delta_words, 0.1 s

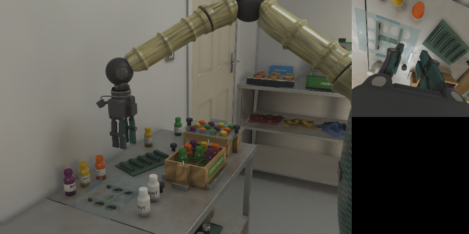R -177 416 1068, 1 100 -1, 47 0 88, 42. Base. Camera 1399, 0 30 95, 100 1 0

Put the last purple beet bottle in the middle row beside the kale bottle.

R left 54 down 2 near 20 tipleft 1 B500500500
